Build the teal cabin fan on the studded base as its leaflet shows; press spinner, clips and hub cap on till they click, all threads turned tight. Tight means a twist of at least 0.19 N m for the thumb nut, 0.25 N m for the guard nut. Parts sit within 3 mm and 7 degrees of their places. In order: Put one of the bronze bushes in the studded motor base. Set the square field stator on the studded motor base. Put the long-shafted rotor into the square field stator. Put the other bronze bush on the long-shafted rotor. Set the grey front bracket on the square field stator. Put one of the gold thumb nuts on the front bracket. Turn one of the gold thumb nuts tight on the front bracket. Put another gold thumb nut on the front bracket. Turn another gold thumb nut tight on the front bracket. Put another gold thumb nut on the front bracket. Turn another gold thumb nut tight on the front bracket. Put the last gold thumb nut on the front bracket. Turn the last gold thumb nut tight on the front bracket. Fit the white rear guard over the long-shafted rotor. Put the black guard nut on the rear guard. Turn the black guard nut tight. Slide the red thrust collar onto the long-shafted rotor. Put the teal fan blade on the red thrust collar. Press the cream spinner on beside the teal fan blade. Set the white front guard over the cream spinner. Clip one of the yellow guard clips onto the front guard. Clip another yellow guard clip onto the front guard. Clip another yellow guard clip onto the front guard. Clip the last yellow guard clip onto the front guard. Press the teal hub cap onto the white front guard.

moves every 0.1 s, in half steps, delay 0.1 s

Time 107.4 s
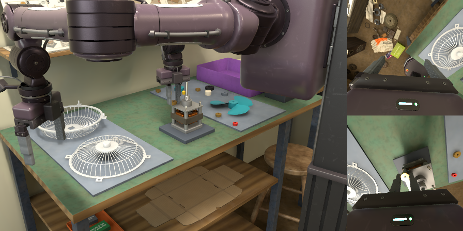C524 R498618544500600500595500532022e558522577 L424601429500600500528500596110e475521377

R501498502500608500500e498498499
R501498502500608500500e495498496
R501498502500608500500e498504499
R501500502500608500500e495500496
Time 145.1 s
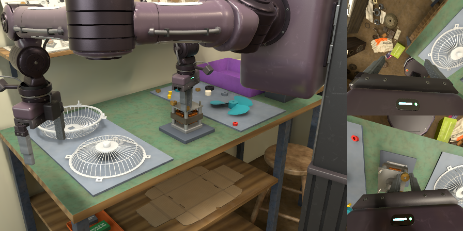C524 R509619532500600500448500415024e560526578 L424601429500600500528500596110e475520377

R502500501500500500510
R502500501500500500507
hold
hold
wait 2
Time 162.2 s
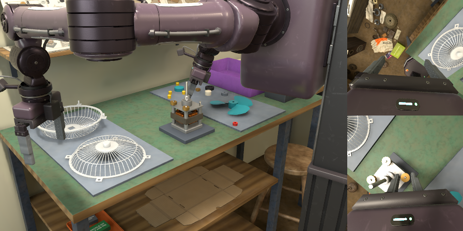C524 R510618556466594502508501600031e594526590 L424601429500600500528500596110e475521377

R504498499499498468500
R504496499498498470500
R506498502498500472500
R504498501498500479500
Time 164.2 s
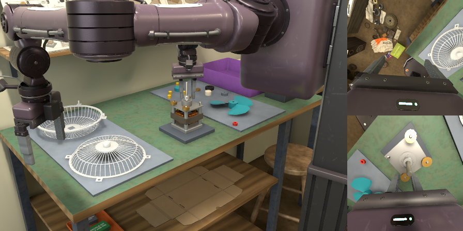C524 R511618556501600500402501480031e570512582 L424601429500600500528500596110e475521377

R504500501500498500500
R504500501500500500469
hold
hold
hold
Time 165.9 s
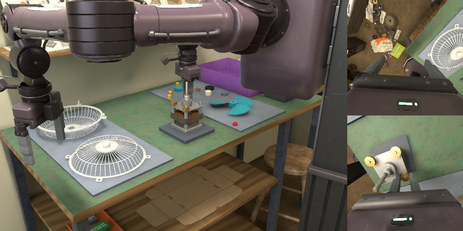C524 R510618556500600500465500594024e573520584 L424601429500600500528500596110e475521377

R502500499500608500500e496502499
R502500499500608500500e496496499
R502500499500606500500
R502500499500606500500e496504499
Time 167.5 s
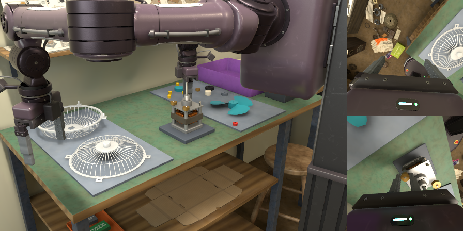C524 R511618556500600501517501401024e573522585 L424601429500600500528500596110e475521377

R502500501500608500500
R502500501500608500500
R502500501500600500500e501516502
R502500501500562500500
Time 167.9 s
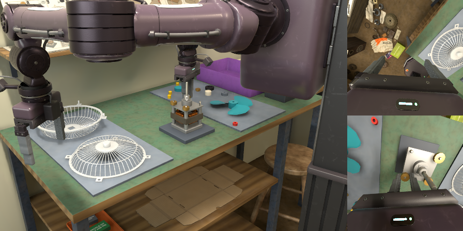C524 R511618556501600500439501421024e573524585 L424601429500600500528500596110e475521377

hold
hold
R502500501500500500500
R502500501500500500510
R502500501500500500507
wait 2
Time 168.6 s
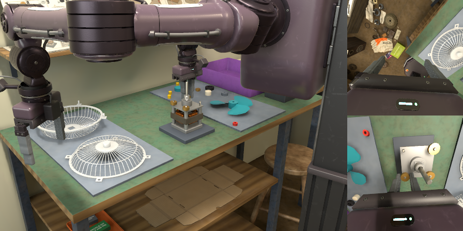C524 R511618556501600500426501433024e573525585 L424601429500600500528500596110e475521377

hold
hold
R504498499500492500500
R504498499500454500500
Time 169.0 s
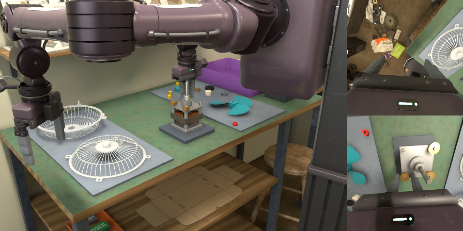C524 R510618556501600500426501433031e573525585 L424601429500600500528500596110e475521377

R504498501499414502500e495484496
R502498501499396502500
R502498501500392500500
R502500501500392500500e491480495
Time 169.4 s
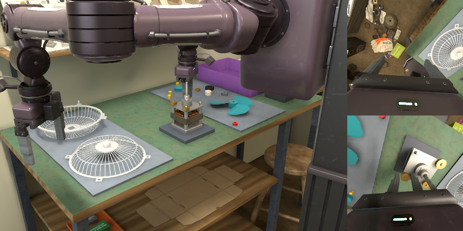C524 R510618556500600500473500404031e573522585 L424601429500600500528500596110e475521377

R504500501500394500500
R504498501500394500500
R504500499500392500500e490478493
R502498499499392502500
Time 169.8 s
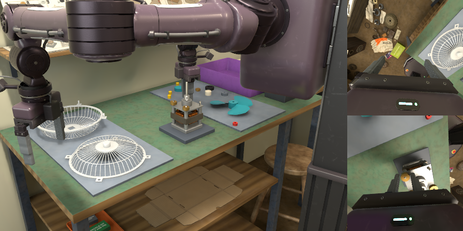C524 R511618556501600500553500415031e572518584 L424601429500600500528500596110e475521377

R502498501499392502500
R502498501500392500500
R502498501500394500500e488476490
R502500501499394502500
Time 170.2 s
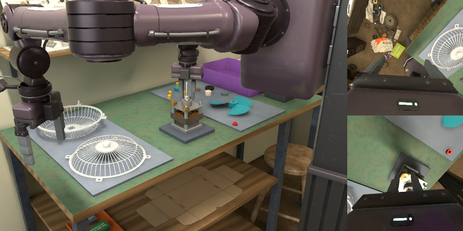C524 R510618556500600500598500482031e570514583 L424601429500600500528500596110e475521377

R502498501499392502500
R504498499499392502500e497494497
R504500499499392502500
R504500501502394501500e494502498
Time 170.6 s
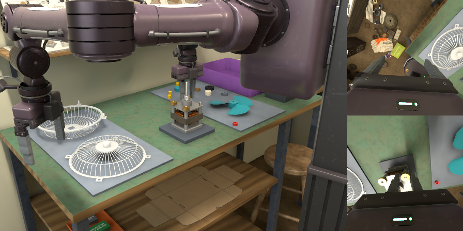C524 R510618556500600500580500561031e569510581 L424601429500600500528500596110e475521377

R502498501502394501500
R502500501500392500500e499506502
R502498501500392500500
R504498501500394500500e498500499
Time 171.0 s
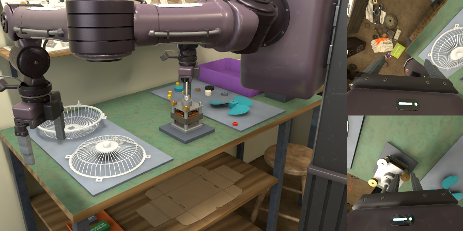C524 R510618555500600500509500600031e569510581 L424601429500600500528500596110e475521377

R502498499499392502500
R504500499499392502500e498504499
R504498501500392500500e498508501
R504500501500394500500e498508501
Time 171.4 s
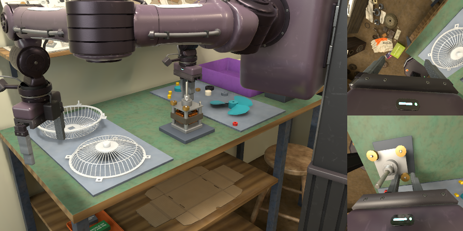C524 R510618555500600500432500574031e569509581 L424601429500600500528500596110e475521377

R502500501500394500500
R502500501500392500500
R502498501500400500500
R504498499500438500500
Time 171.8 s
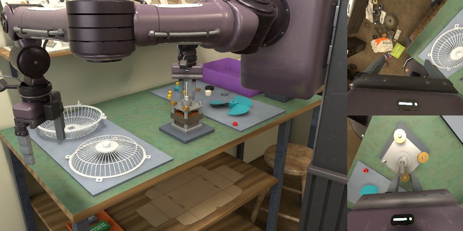C524 R510618556500600500400500500031e568508580 L424601429500600500528500596110e475521377

hold
hold
R502500501500500500469
hold
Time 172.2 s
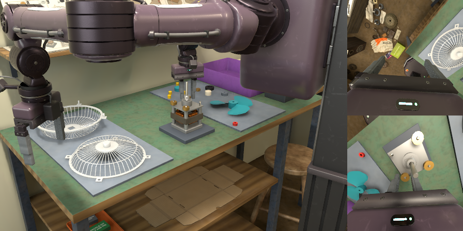C524 R511618556501600500404501473031e568506579 L424601429500600500528500596110e475521377

hold
hold
R504498501
hold
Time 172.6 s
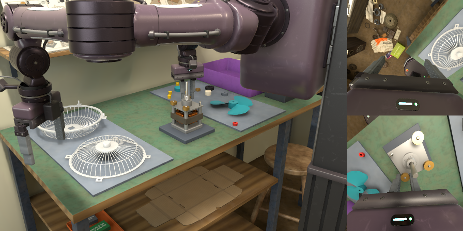C524 R511618556501600500404501472023e567506579 L424601429500600500528500596110e475521377

R502498501499508502500
R502498501499548502500
R502498501500588500500
R502498501500604500500
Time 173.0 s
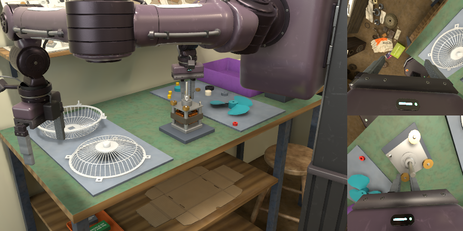C524 R511618555500600500401500488022e568507580 L424601429500600500528500596110e475521377

R502498501500606500500
R502498501500608500500
R504498501500608500500
R504498501500608500500
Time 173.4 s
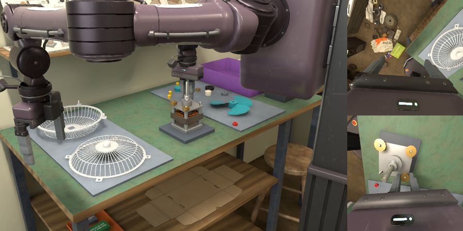C524 R510618556500600500423500564022e570513582 L424601429500600500528500596110e475521377

R504498501500608500500e505518506
R504498501500608500500
R504498499500606500500
R504498499500606500500
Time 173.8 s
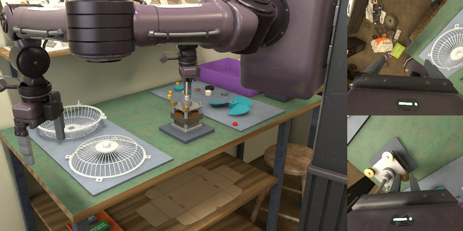C524 R510618556500600500496500600022e572518584 L424601429500600500528500596110e475521377

R504500499500608500500e501514502
R504500499500608500500
R502500499500606500500e494508498
R502500499500608500500e494500498
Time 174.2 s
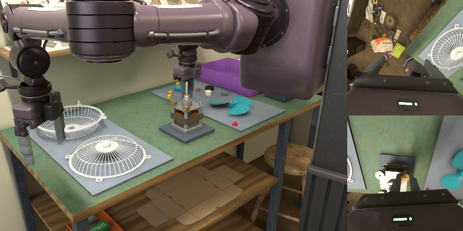C524 R510618556500600500571500570022e573522585 L424601429500600500528500596110e475521377

R502500499500608500500
R502500499500608500500e494498498
R502500499498608499500
R502500499498606499500e496502499
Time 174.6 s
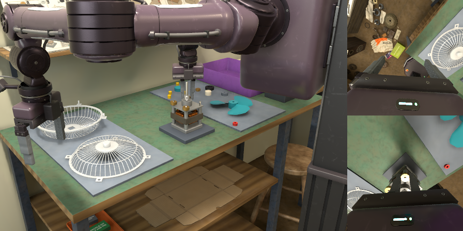C524 R511619556500600501600500494022e573522585 L424601429500600500528500596110e475521377

R502500499500608500500e496494499
R502500499500608500500
R502500499500606500500e496502499
R502500499500608500500e494494498
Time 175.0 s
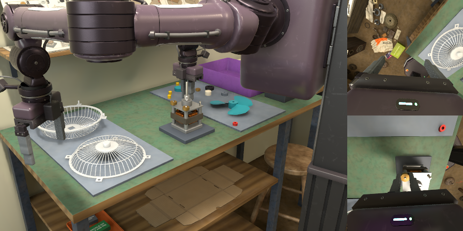C524 R511619556500600501563500422022e573523585 L424601429500600500528500596110e475521377

R502500501500608500500
R502500501500608500500e496498499
R502500501500608500500
R502500501500608500500e498508499
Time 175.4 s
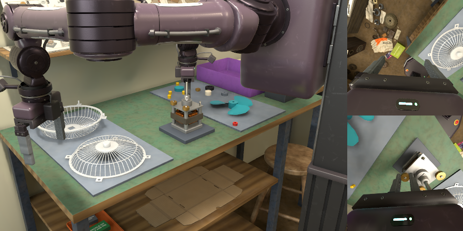C524 R511619556501600500485501401022e572522585 L424601429500600500528500596110e475521377

R502500501500600500500
R502500501500562500500
hold
R502500501500504500500
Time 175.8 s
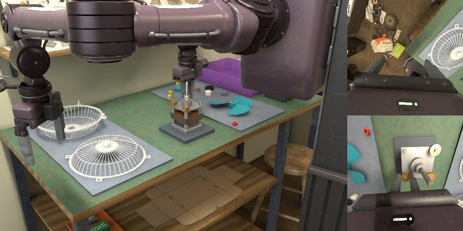C524 R511619556501600500426501432022e573524585 L424601429500600500528500596110e475521377

hold
hold
R502500501500500500510
R502500501500500500509
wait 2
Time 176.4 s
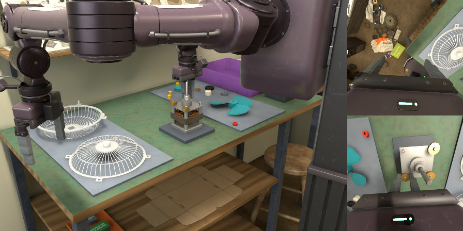C524 R511619556501600500425501434022e573524585 L424601429500600500528500596110e475521377

hold
hold
R504498501500492500500
R504498501499456502500
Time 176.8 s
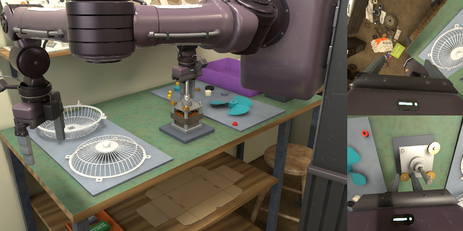C524 R510619556501600500425501434031e573524585 L424601429500600500528500596110e475521377

R502498501499418502500e493484496
R502498501500402500500
R502500499500400500500
R504500499500400500500e493480496
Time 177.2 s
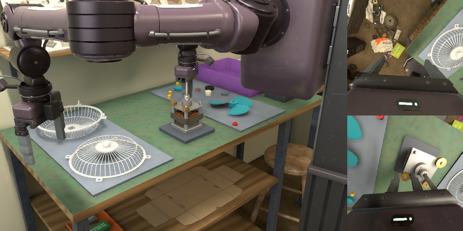C524 R510619556500600500469500405031e572522585 L424601429500600500528500596110e475521377

R504498501500400500500
R502498501500400500500
R502500499499400502500
R504500501499400502500e493480494
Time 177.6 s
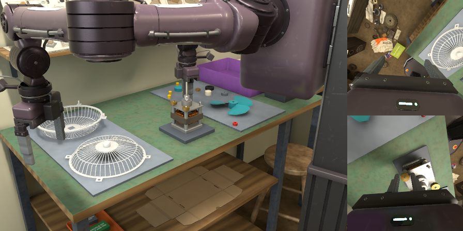C524 R510619556501600500544500410031e571518584 L424601429500600500528500596110e475521377

R504498501499400502500
R502498501502400501500
R502498501502400501500e488478490
R502498501500398500500
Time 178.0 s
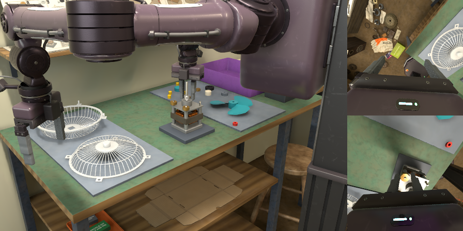C524 R511619556500600501594500467031e570513582 L424601429500600500528500596110e475521377

R502498501500398500500
R504500499500400500500e495494496
R504500499499400502500
R504500501499400502500e501506502
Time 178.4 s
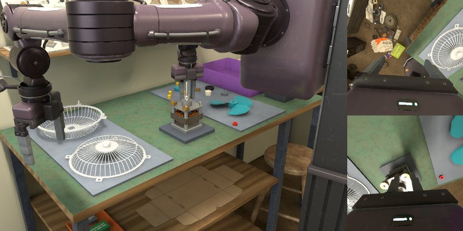C524 R510619556500600500590500543031e569510581 L424601429500600500528500596110e475521377

R502498501500400500500
R502498501500400500500e494502498
R502498501500400500500
R504500501500400500500e498500499
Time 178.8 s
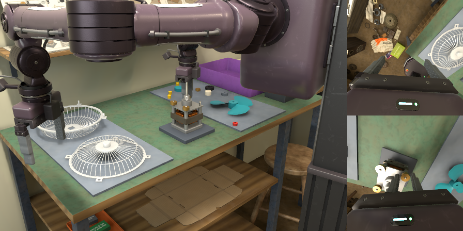C524 R510619556500600500534500594031e569510581 L424601429500600500528500596110e475521377

R504500501499400502500e501508502
R504498501499400502500
R502498501500400500500e494504498
R502498499500398500500
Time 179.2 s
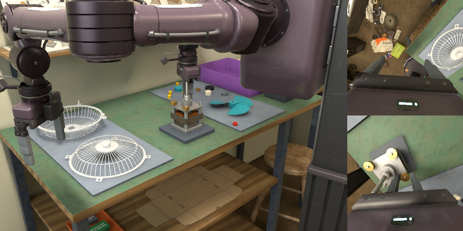C524 R511619556500600499458500591031e569509581 L424601429500600500528500596110e475521377

R504500499500400500500e494504498
R502500501500400500500
R504500501500400500500
R504498501499400502500
